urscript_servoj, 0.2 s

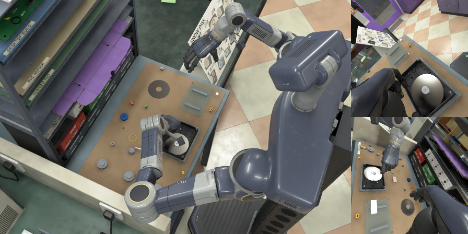R joints 77 55 -65 117 80 -91 -22, 396 -242 1105, 0 0 -100, 64 77 0, 96, tips 15 -12 123, 21 106 124, 4 106 125, -13 107 122, -28 104 102. L joints 31 79 -109 91 99 -48 -45, 408 28 951, 2 12 -99, 13 98 12, 35, tips 15 -10 116, 16 -78 110, 6 -44 74, -10 -40 66, -21 -39 60. Torso joints 693. Base. Camera 129 654 2359, 18 -45 -88, -91 -42 3
servoj([1.3467, 0.9619, -1.1277, 2.0363, 1.3971, -1.5804, -0.3797]) # right
rq_move(0) # right
set_thumb([0.015, -0.012, 0.123]) # right
set_index([0.021, 0.106, 0.124]) # right
set_middle([0.004, 0.106, 0.125]) # right
set_ring([-0.013, 0.107, 0.122]) # right
set_little([-0.028, 0.104, 0.102]) # right
servoj([0.5478, 1.3720, -1.8984, 1.5954, 1.7310, -0.8389, -0.7889]) # left
rq_move(161) # left
set_thumb([0.015, -0.010, 0.116]) # left
set_index([0.016, -0.078, 0.110]) # left
set_middle([0.006, -0.044, 0.074]) # left
set_ring([-0.010, -0.040, 0.066]) # left
set_little([-0.021, -0.039, 0.060]) # left
set_torso([0.693])
set_base([0.000, 0.000, 0.0000])

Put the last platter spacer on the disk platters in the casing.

servoj([1.3592, 0.9711, -1.1143, 2.0143, 1.4129, -1.5918, -0.4104]) # right
servoj([0.5258, 1.3386, -1.8386, 1.4477, 1.8414, -0.9413, -1.0205]) # left
rq_move(175) # left
set_thumb([0.015, -0.015, 0.108]) # left
set_index([0.016, -0.076, 0.108]) # left
set_middle([0.007, -0.043, 0.075]) # left
set_ring([-0.010, -0.041, 0.066]) # left
set_torso([0.692])
